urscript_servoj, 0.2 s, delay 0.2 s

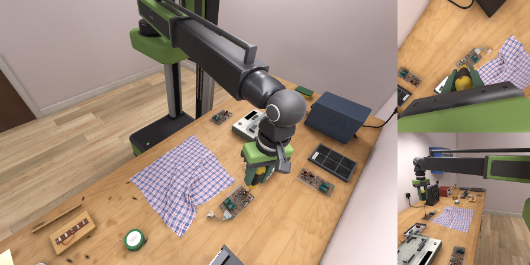R joints -72 364 0 -90 -165, 318 841 163, 0 0 -100, 84 -54 0, 33. Torso joints 678. Camera 654 931 646, -51 -49 -70, -71 70 3
servoj([-1.2630, 0.364, -0.0024, -1.5725, -2.8795])
rq_move(179)
set_torso([0.678])

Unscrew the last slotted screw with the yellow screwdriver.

servoj([-1.2620, 0.364, 0.0016, -1.5763, -2.8828])
rq_move(201)
set_torso([0.690])
